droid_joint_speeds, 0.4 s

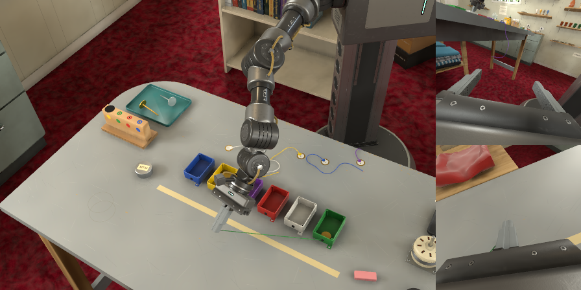R joints 90 39 -123 41 -39 -18 -34, 749 -658 906, 52 -57 -64, -74 -68 0, 0. L joints 52 38 -99 69 -8 60 -143, 474 138 744, -14 -98 -13, -99 14 -3, 110. Torso joints 699. Camera 1514 -609 2062, -68 -2 -73, 7 99 -8

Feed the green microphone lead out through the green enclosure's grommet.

[0.00, 0.00, 0.00, 0.00, 0.00, 0.00, 0.00, 1.00, 0.00, 0.00, 0.00, 0.00, 0.00, 0.00, 0.00, 0.00, 0.000]
